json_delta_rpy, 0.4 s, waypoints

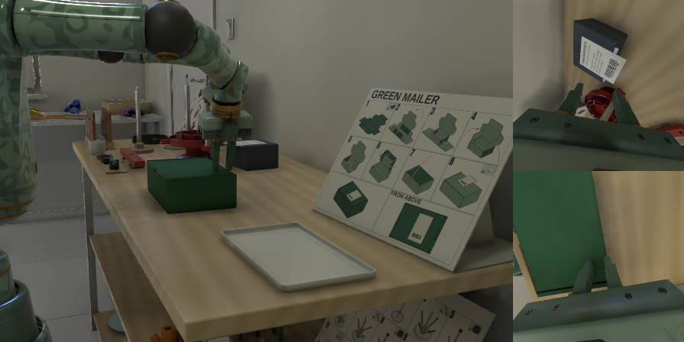R 547 -77 92, 1 25 -97, 100 1 1, 22. L 697 311 161, 36 46 -81, -88 -11 -46, 54. Base. Camera 150 -1299 332, 36 91 -19, 93 -37 0

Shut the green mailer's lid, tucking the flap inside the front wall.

{"right": {"position": {"x": -2.0, "y": -1.0, "z": -7.9}, "rotation": {"roll": -0.2, "pitch": 0.4, "yaw": 0.0}}, "left": {"position": {"x": -0.5, "y": -6.2, "z": -15.7}, "rotation": {"roll": -0.1, "pitch": -0.2, "yaw": 0.0}}, "base": {"forward": 0.0, "left": 0.1, "turn_left": 0.0}}
